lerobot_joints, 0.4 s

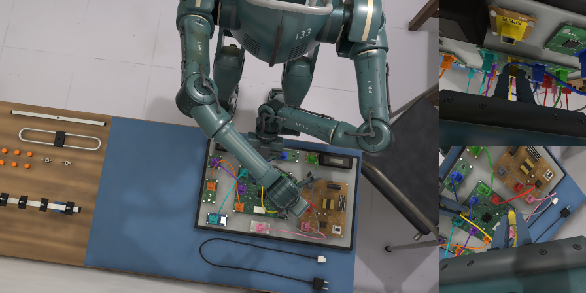R joints 109 -6 -112 53 -50 72 87, 532 106 201, -2 27 -96, 59 78 21, 13. L joints 91 13 -118 120 32 -86 120, 436 16 55, 73 -1 -68, 1 100 -1, 13. Torso joints 315. Base. Camera 666 -86 1420, -21 -2 -98, -14 99 1
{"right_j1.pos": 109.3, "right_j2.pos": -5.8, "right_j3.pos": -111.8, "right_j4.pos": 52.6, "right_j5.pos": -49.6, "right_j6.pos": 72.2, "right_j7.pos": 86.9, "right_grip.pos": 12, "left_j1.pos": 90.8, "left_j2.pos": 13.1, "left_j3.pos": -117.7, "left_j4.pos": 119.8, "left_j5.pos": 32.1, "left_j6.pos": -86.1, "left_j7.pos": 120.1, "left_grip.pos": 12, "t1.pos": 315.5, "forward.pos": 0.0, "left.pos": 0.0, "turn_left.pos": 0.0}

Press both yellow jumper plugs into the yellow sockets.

{"right_j1.pos": 109.3, "right_j2.pos": -5.8, "right_j3.pos": -111.8, "right_j4.pos": 52.7, "right_j5.pos": -49.6, "right_j6.pos": 72.1, "right_j7.pos": 86.9, "right_grip.pos": 0, "left_j1.pos": 90.8, "left_j2.pos": 13.2, "left_j3.pos": -117.6, "left_j4.pos": 119.8, "left_j5.pos": 32.2, "left_j6.pos": -86.0, "left_j7.pos": 120.0, "left_grip.pos": 23, "t1.pos": 316.1, "forward.pos": -0.2, "left.pos": 0.0, "turn_left.pos": 0.0}
